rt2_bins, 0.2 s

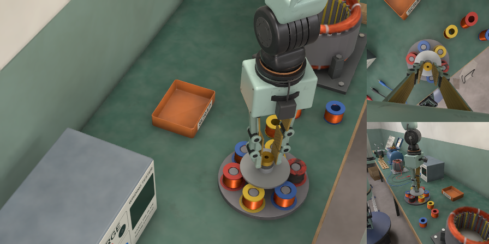R 424 441 100, 0 0 -100, 61 -79 0, 30. Camera -368 262 1066, 61 29 -74, 42 -91 -1

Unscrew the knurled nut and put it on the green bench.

0 128 128 128 128 128 127 189
